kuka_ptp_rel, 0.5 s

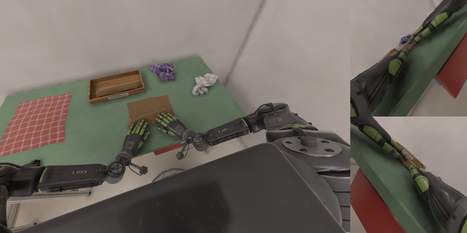R joints 42 48 -103 118 -41 -51 99, 372 -74 812, 41 23 -88, 76 45 47, 30, tips 56 104 74, 27 143 97, 4 154 102, -18 145 97, -40 123 85. L joints 57 44 -123 119 -41 -61 110, 363 77 811, 41 -22 -89, -77 43 -46, 30, tips 55 -104 75, 27 -144 97, 4 -153 102, -17 -139 104, -40 -123 85. Torso joints 474. Base. Head -18 58. Camera 87 -22 1428, 50 -16 -85, -31 -95 0

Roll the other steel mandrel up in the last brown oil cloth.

R: PTP_REL {A1 1.12, A2 -0.73, A3 0.91, A4 -2.36, A5 1.33, A6 2.13, A7 0.38}
R: GRIP(29.4)
L: PTP_REL {A1 0.72, A2 -0.47, A3 1.22, A4 -2.61, A5 1.00, A6 2.66, A7 0.80}
L: GRIP(30.1)
L: SET_ring({ring_x 0.5, ring_y 2.6, ring_z 2.4})
